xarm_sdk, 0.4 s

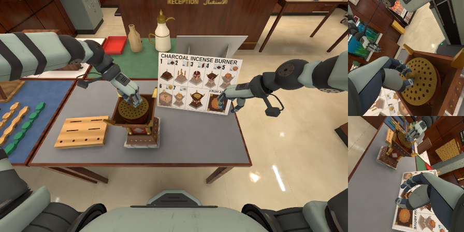R 428 -192 269, -1 -1 -100, 50 86 -1, 26, tips 13 20 104, 20 58 105, 6 58 105, -8 34 55. L 468 164 251, 1 0 -100, 38 93 1, 12, tips 12 -29 103, 20 -55 105, 6 -53 105, -8 -36 47. Base. Head 0 55. Camera 126 0 658, 57 0 -82, 0 -100 0
right.set_servo_cartesian([427.8, -192.1, 269.2, -179.4, 0.0, 149.7])
right.set_gripper_position(273)
right.move_thumb(12.5, 19.8, 104.2)
right.move_index(20.3, 58.1, 105.2)
right.move_middle(5.5, 58.3, 105.2)
right.move_ring(-8.3, 33.6, 55.3)
left.set_servo_cartesian([467.8, 163.7, 250.7, 179.7, 0.4, 157.7])
left.set_gripper_position(127)
left.move_thumb(12.0, -29.4, 102.9)
left.move_index(20.4, -54.9, 105.0)
left.move_middle(5.8, -53.1, 104.5)
left.move_ring(-8.2, -36.0, 46.5)
base.move(0.0, 0.0, 0.0)
head.move(0.1, 55.3)

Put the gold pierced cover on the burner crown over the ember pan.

right.set_servo_cartesian([427.7, -192.2, 269.2, -179.4, 0.0, 149.7])
right.set_gripper_position(274)
right.move_thumb(12.4, 19.9, 104.2)
right.move_index(20.3, 57.9, 105.2)
right.move_middle(5.5, 58.2, 105.2)
right.move_ring(-8.3, 33.7, 55.0)
left.set_servo_cartesian([467.5, 164.0, 241.3, 179.7, 0.3, 157.7])
left.set_gripper_position(0)
left.move_thumb(13.7, -45.4, 96.3)
left.move_index(18.0, -44.0, 101.7)
left.move_middle(5.5, -46.6, 102.1)
left.move_ring(-8.2, -36.1, 46.5)
base.move(0.0, -0.1, 0.0)
head.move(0.0, 55.3)
